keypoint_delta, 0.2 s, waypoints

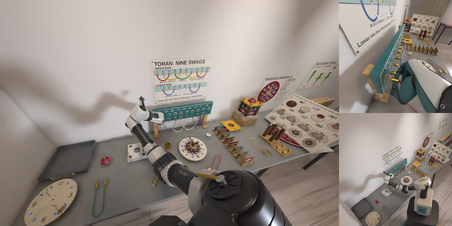R -83 511 632, -10 85 51, 98 0 20, 1, tips 17 34 106, 19 57 108, 6 45 63, -10 43 56, -22 42 51. Base. Head -45 35. Camera 717, 0 58 82, 100 0 0

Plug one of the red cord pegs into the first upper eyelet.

R498501505504500500495500498t501510496i502490494m500500500r500499500l501500500
